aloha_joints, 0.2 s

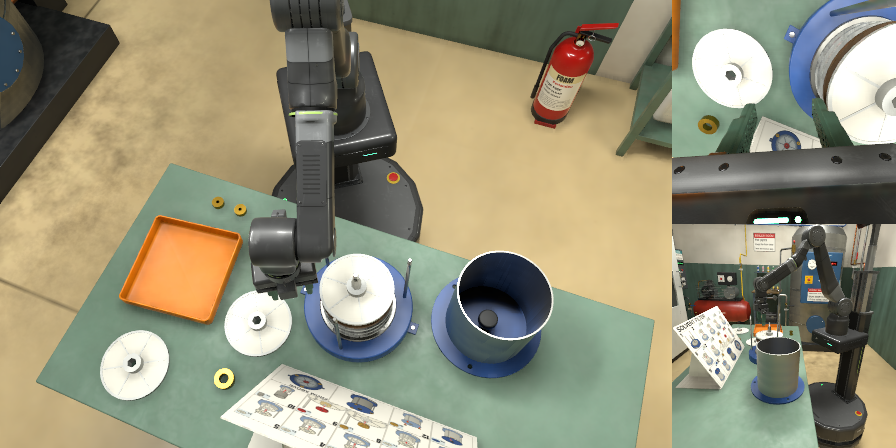R joints 14 38 85 0 56 -12, 530 -182 172, 0 0 -100, 3 100 0, 56. Torso joints 466. Base. Camera 917 -111 1170, -45 4 -89, 20 98 -6
[0.237, 0.663, 1.492, -0.004, 0.984, -0.201, 0.51, 0.466, 0.000, 0.000, 0.000]

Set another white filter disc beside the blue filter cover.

[0.160, 0.579, 1.472, 0.000, 1.091, -0.123, 0.51, 0.466, 0.000, 0.000, 0.000]
